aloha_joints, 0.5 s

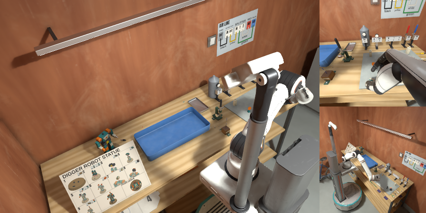R joints 85 48 88 31 81 -105, 306 -493 90, 23 56 -80, 92 -39 0, 24, tips 21 35 177, 22 98 178, 9 62 105, -14 58 94, -30 55 84. Torso joints 557. Base. Camera -339 650 1251, 66 -37 -65, -58 -81 -12
[1.475, 0.833, 1.542, 0.542, 1.418, -1.829, 0.17, 0.021, 0.035, 0.177, 0.022, 0.098, 0.178, 0.009, 0.062, 0.105, -0.014, 0.058, 0.094, -0.030, 0.055, 0.084, 0.557, 0.000, 0.000, 0.000]

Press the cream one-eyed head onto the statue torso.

[1.484, 0.900, 1.512, 0.574, 1.380, -1.861, 0.17, 0.022, 0.036, 0.177, 0.021, 0.097, 0.178, 0.009, 0.062, 0.106, -0.014, 0.058, 0.094, -0.031, 0.056, 0.084, 0.557, 0.000, 0.000, 0.000]
